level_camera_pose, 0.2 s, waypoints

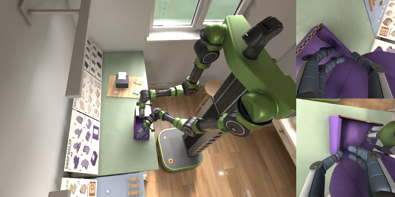R 21 1305 630, -6 83 -55, 19 -53 -83, 12, tips 0 -14 145, 12 15 147, -12 15 147. L 18 1330 461, -43 70 -57, -61 -69 -40, 26, tips 0 24 146, 12 -32 147, -12 -8 143. Base. Camera 1387, 5 85 52, 100 -6 0
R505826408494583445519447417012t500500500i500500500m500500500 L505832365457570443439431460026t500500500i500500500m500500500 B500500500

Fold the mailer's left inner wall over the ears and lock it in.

R506830408495584445519447417046t500466505 L505834366459569441437431464010t500484495i500512498m500496502
